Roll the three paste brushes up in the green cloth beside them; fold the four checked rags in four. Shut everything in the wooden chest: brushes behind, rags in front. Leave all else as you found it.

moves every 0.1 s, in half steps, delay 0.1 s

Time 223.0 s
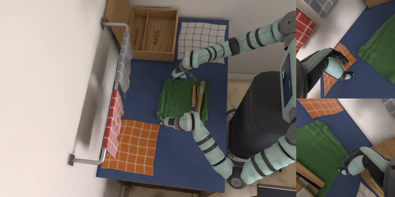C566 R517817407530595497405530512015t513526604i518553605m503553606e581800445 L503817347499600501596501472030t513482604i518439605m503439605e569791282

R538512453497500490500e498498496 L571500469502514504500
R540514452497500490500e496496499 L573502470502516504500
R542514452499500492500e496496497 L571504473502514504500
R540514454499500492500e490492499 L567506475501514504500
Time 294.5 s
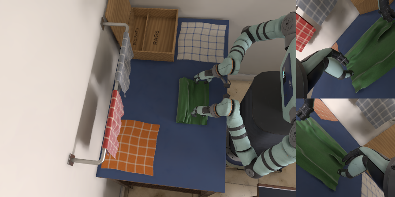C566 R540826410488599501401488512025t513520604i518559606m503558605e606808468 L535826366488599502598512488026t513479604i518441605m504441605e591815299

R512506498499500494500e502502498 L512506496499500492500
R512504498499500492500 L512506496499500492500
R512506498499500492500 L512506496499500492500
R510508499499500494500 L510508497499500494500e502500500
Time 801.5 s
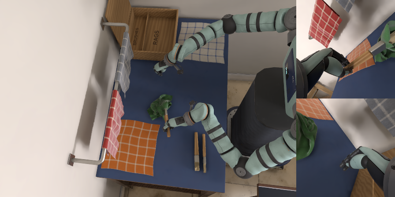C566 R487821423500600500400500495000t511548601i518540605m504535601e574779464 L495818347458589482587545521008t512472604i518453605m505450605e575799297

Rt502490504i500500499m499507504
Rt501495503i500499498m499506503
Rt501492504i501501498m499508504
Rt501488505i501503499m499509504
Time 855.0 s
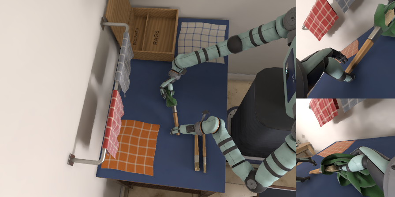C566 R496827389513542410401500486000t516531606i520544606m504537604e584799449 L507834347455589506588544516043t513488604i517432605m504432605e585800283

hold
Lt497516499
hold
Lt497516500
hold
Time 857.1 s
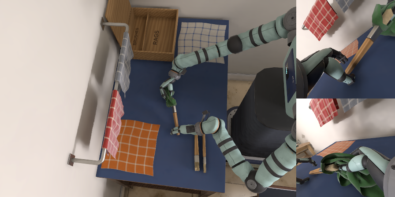C566 R496827389513542410401500486000t516531606i519545606m504537604e584799449 L507834347455589506588544516045t513490602i517432605m504432605e585800283

hold
hold
hold
hold
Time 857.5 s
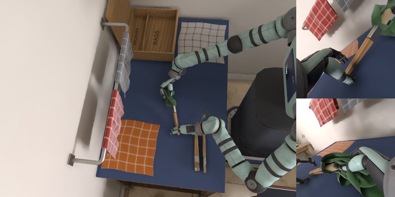C566 R496827389513542410401500486000t516531606i519545606m504537604e584799449 L507834347455589506588544516045t513490602i517432605m503432605e585800283

hold
hold
hold
hold
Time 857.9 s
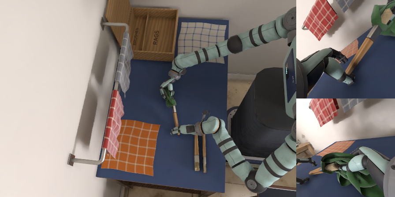C566 R496827389513542410401500486000t516531606i519545606m504537604e584799449 L507834347455589506588544516045t513490602i517432605m504432605e585800283

hold
hold
hold
hold
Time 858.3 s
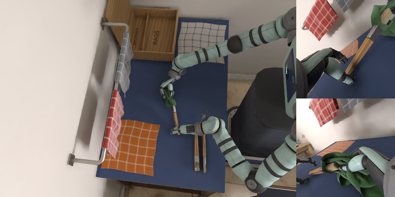C566 R496827389513542410401500486000t516531606i519545606m504537604e584799449 L507834347455589506588544516045t513490602i517432605m503432605e585800283

hold
hold
hold
hold
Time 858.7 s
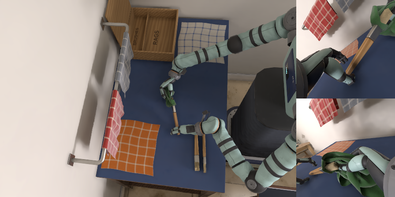C566 R496827389513542410401500486000t516531606i519545606m504537604e584799449 L507834347455589506588544516045t513490602i517432605m503432605e585800283

Rt498517494i497486495m500498499
hold
hold
Rt498518494 Lt499508500
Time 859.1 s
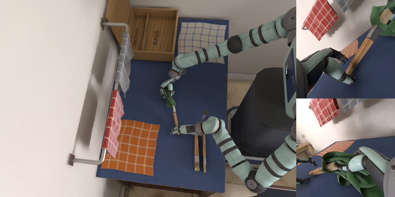C566 R496827389513542410401500486000t516531606i516545606m504536604e584799449 L507834347455589506588544516045t513490602i517432605m504432605e585800283

Ri501486495
L502502502502502498500
L501500506503502496500
Rt498519493m500498499 L498496512505500493500
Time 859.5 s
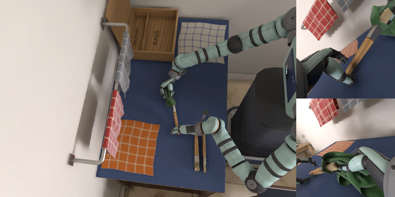C566 R496827389513542410401500486000t516531606i522543606m504537604e584799449 L507834348456590508589542516046t512490602i517432605m504432605e585800283

L496494517509502491500
L495492521513502490500e483490506
L493490523513502490500t501502500
L495490523513502490500t501496502
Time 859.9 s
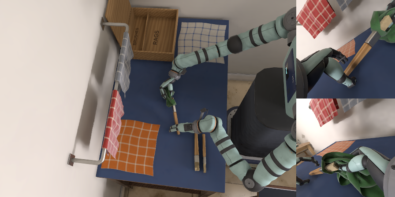C566 R496827389513542410401500486000t516531606i522543606m503536604e584799449 L506833352463592516592534518052t512497602i517432605m503432605e582798285

L495494523513502490500t501493503
L495496523511502493500
L495498525511502495500
L495500525511502495500
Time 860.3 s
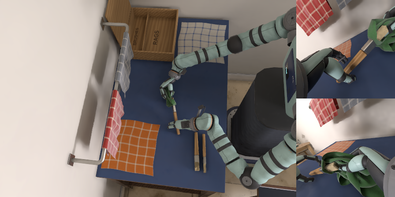C566 R496827389513542410401500486000t516531606i522543606m503536604e584799449 L504833357469592525594526519046t513491605i517432605m504432605e580798287

L495500523511502495500t500499500
L497500523512502496500
L495498525512502496500
L495498525511502495500
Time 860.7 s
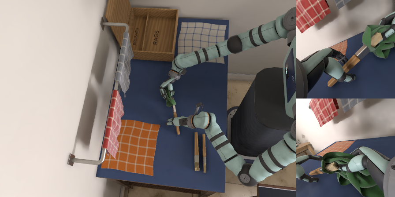C566 R496827389513542410401500486000t516531606i522543606m503536604e584799449 L503834363473590533596521520045t513490605i517432605m503432605e578799290

L495500523511502495500
L495500523511502495500e487496512
L497498521510502497500e487494512
L498500516508500497500
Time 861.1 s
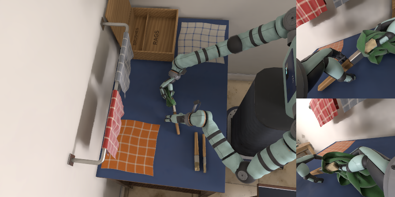C566 R496827389513542410401500486000t516531606i522543606m503536604e584799449 L502834368477588541597516520045t513490605i517432605m504432605e576798293

L499498510506500497500
L501498506
hold
hold
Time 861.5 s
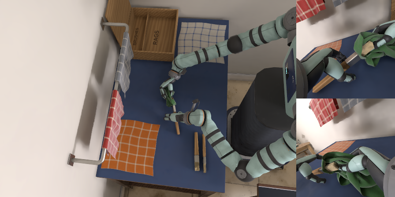C566 R496827389513542410401500486000t516531606i522543606m503536604e584799449 L501835370478588543597514521045t513490605i517432605m504432605e576798294

hold
R502494500t499525490i494485493m501496498
R502490500502500500500t499526489i494484492
R502488498504500499500t499527489i494483492m501495497
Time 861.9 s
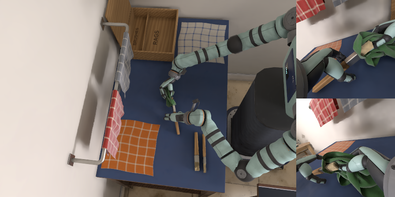C566 R496827389513543411401500486000t516531606i519544606m504537604e584799449 L501835370478588543597514521045t513490605i517432605m503432605e576798294

R501486496504500501500i496481491
R499482496504500501500t500528488
R499480496506500501500i496480490e491488511
R499480496506500501500t500529487 L502496500
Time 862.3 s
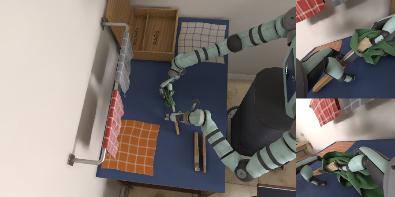C566 R495824388512547412401500486000t515532606i519544606m503536604e583797451 L501835370478588543597514521045t513490605i517432605m504432605e576798294

R500480498506500501500i496479490
R499480496506500501500t501530486
R499482496i496478489m502494497
R499482496504500499500t501531485i496478489
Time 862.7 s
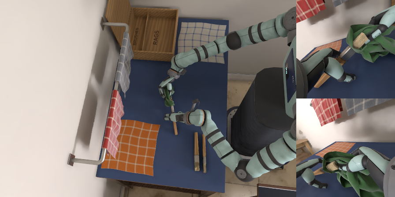C566 R495821387512550414401500486000t515532606i519544606m503536604e582796452 L501834370478588543597514521045t513490605i517432605m503432605e576798294

R501482496506500501500t501532485
R502486498t501532484i496477488m502494496
R502490498502500500500t501533484
Rt502534483
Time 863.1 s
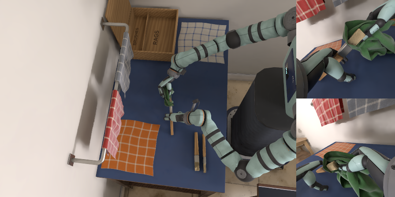C566 R494819387512553416401500486000t515532606i519544606m503536604e581794453 L501835370478588543597514521045t513490605i517432605m504432605e576798294

Ri496476488m502493496
Rt502535482i496476487
Ri496475487
Rt502536481
Ri495475486
Rm502492495
hold
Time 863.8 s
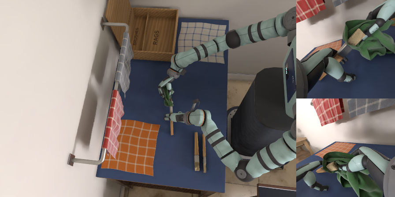C566 R494819387512553416401500486000t515532606i519543606m503536604e581794453 L501835370478588543597514521045t513490605i517432605m504432605e576798294

Rt502537480
R502492500i495474486
R502488498502500502500t502538479i495474485
R501486496504500501500
R499486496t503539478i495473485
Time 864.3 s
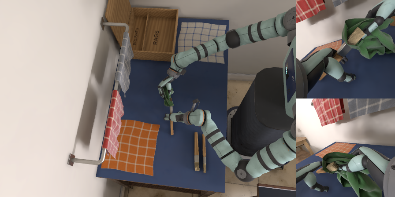C566 R494817386511554417401500486000t515532606i519544606m503536604e581794454 L501835370478588543597514521045t513490605i517432605m503432605e576798294

R499486496502500500500i495473484m502491494
R501486496504500499500
R501486496
R499486496502500502500
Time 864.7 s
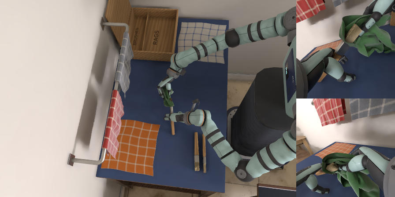C566 R493815385511556418401500486000t515532606i519544606m503536604e579792454 L501835370478588543597514521045t513490605i517432605m503432605e576798294

R501486496502500502500
R502488498
hold
Rt501533484i496477488m501494496
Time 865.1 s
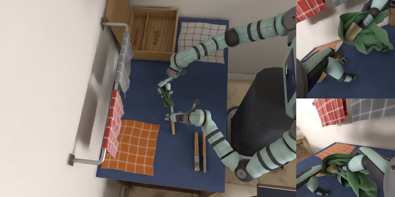C566 R493814385511557419401500486000t515532606i519544606m503536604e579791454 L501834370478588543597514521045t513490605i517432605m503432605e576798294

Rt500525490i497482492m501496498
Rt499522491i497484493m501497498
hold
R502494500
R502492498
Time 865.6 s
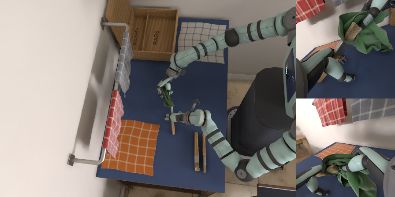C566 R493813385511557419401500486000t516531606i519544606m505537604e579791454 L501834370478588543597514521045t513490605i517432605m503432605e576798294

R503488496
R503488496
R502488498
R501488496
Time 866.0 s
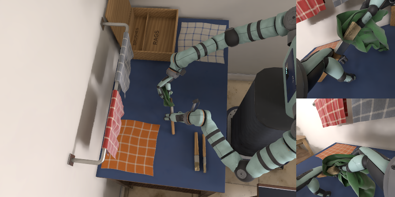C566 R493812384511557419401500486000t516531606i519544606m505537604e578791454 L501834370478588543597514521045t513490605i517432605m504432605e576798294

R501488496t499523491
R502490498
Rt499527489i496481491m499495497
Rt500530487i496479490m500494497 Li500499500
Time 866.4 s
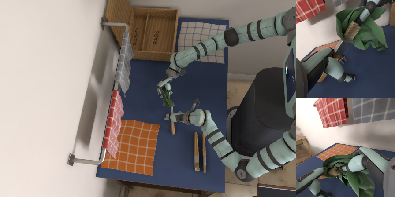C566 R493811383511557419401500486000t516531606i519544606m505537604e578790454 L501834370478588543597514521045t513490605i517432605m503432605e576798294

Rt501533484i495477488m500493496
Rt501534482i495476487m502493496
R504496499t502535482
R504494498t502536481i495475487m501492495
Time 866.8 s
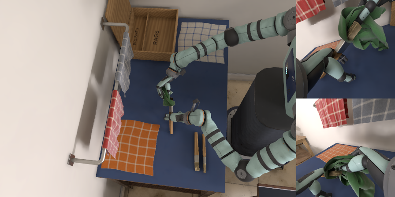C566 R493811383511557419401500486000t516531606i519544606m503536604e578790454 L501834370478588543597514521045t513490605i517431605m503432605e576798294

R504490498i495475486 Li500501500
R504488498t502537480
R501486496i495474486
R501486496t502538479i495474485
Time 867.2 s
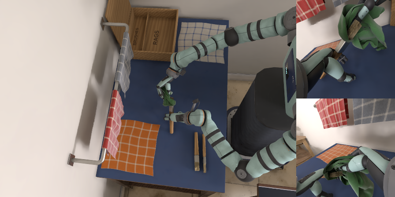C566 R493809382511557419401500487000t516531606i519544606m504536604e578790454 L501834370478588543597514521045t513490605i517432605m504432605e576798294

R503488496t502539477i495473484m501491494 Li501501500
R504490498
hold
hold
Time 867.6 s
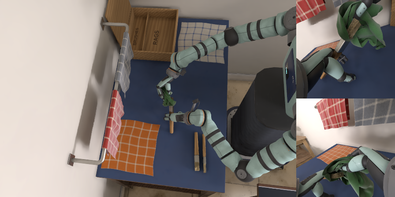C566 R493808382511557419401500486000t515532606i519544606m504536604e577789454 L501834370478588543597514521045t513490605i518432605m503432605e576798294

hold
Li499500500
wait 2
R502494498502500500500
R503494494 Li500501500
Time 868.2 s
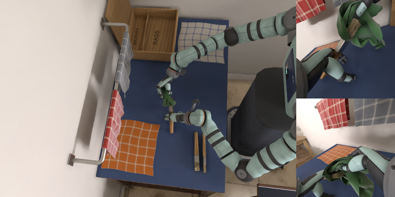C566 R493808382511557419401500486000t515532606i519544606m504536604e577789454 L501834370478588543597514521045t513490605i518432605m504432605e576798294

R503492492502500500500
R503492490504500499500
R503492490
R503492490502500502500
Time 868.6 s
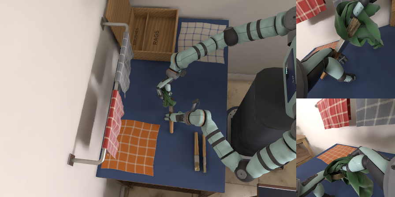C566 R493807380511559420401500486000t515532606i519544606m504536604e576788453 L501834370478588543597514521045t513490605i518432605m503432605e576798294

R503492490502500502500t503539478
R503492490502500500500
R503492490502500500500
R503492490
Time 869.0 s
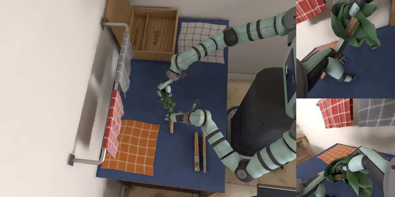C566 R493807378511561422401500486000t515532606i519544606m504536604e575787452 L501834369478587543597514521045t513490605i518432605m504432605e576798293

hold
R502494498500500500500
hold
hold
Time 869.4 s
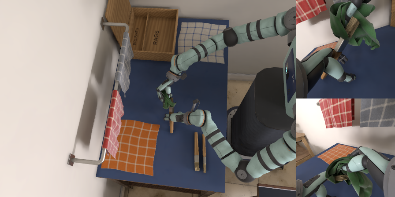C566 R493806377511562422401500486000t515532606i519544606m504536604e575787452 L501834369478587543597514521045t513490605i518432605m503432605e576798293

R503494496
R505492491
R504492487
R504492487
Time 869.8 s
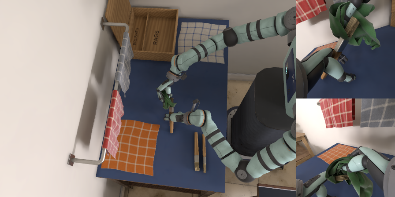C566 R493806376511562422401500486000t515532606i519544606m504536604e575787451 L501834369478587543597514521045t513490605i518432605m504432605e576798293

R504492487
R504494487
R504494485
R504492485
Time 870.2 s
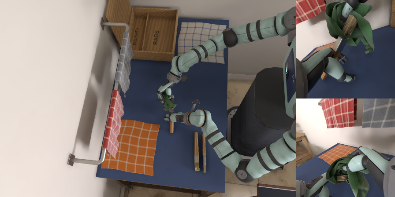C566 R494806374511562422401500486000t515532606i519544606m504536604e575787450 L501833369478587544597514521045t513490605i518432605m504432605e576798293

R504492485
R504492483
hold
hold
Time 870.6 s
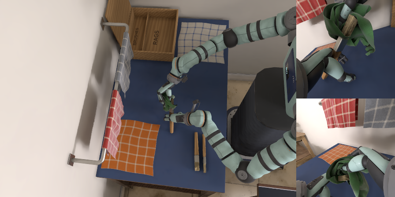C566 R494805373511562423401500486000t515532606i519544606m504537604e574786450 L501833369477587544597514521045t513490605i518432605m503432605e576798293

hold
hold
hold
hold
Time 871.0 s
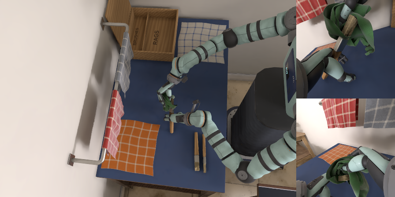C566 R494805373511562423401500486000t515532606i519544606m504537604e574786450 L501833369478587544597514521045t513490605i518432605m503432605e576798293

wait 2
R502492488
R500490488
R500488488
R500488488
R500488488
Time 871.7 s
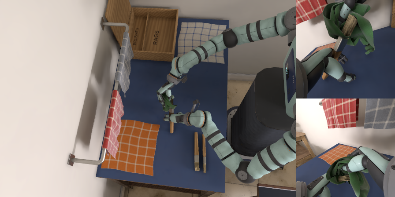C566 R494805372511563423401500486000t515532606i519544606m504537604e574786449 L501833368478587544597514521045t513490605i518432605m504432605e576798292

R500488488
hold
R503490490
hold
hold
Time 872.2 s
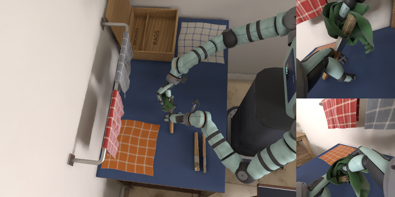C566 R493804372511563423401500486000t515532606i519544606m504537604e574786449 L501832368478587545597514521045t513490605i518432605m503432605e576798292

R501488490
Li500499500
R500488488
R500486488
R500486488
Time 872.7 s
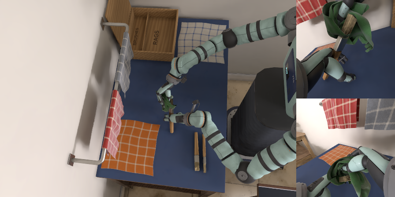C566 R493804372511563423401500486000t515532606i519544606m504537604e573785449 L501832368478587545597514521046t513490605i518431605m504432605e576798292

R500486488 Li500501500
R500484488
hold
R501486490
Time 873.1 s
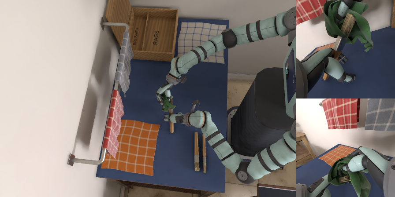C566 R493803371511563423401500486000t515532606i519544606m504537604e573785448 L501832368478587545597514521045t513490605i518431605m504432605e576798292

R501488490 Li500501500
hold
hold
Li500502500
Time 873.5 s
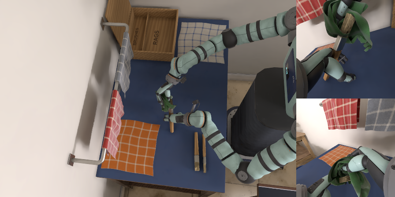C566 R493803371511563423401500486000t515531606i519544606m504537604e573784448 L501832368478587545597514521045t513490605i518431605m503432605e576798292

R500486488
R500484488
R500484488
R498484488
R498482488
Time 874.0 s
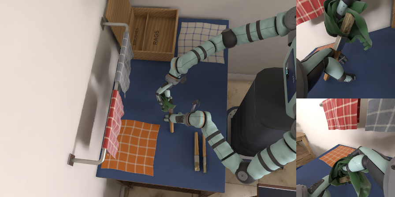C566 R492802371511563423401500486000t515531606i519543606m504537604e572784448 L501832368477587545597514521045t513490605i518432605m503432605e576797292

R500484488 Li500501500
R500486488
R500486488
hold
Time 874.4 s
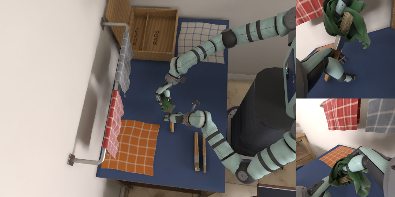C566 R492801371511563423401500486000t515531606i519543606m504537604e572783447 L501832368477587545597514521045t513490605i518432605m504432605e576797292

hold
hold
hold
L508520515496502499500
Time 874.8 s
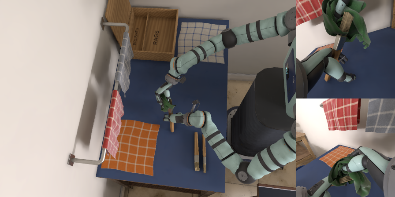C566 R492801370511563423401500486000t514531606i519543606m504537604e572783447 L501831368477587545597514522045t513490605i518432605m503432605e576797292

hold
hold
R500486488
hold
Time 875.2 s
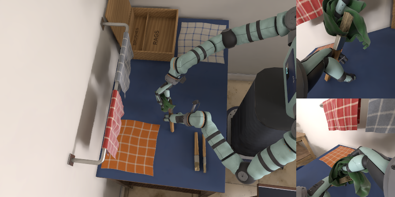C566 R492801370511563423401500486000t514531606i519543606m504537604e572783447 L501831368478587545597514521045t513490605i518432605m503432605e576797292

R500484488 L506522517
R500484488 Li500501500
R500484486
R500484486
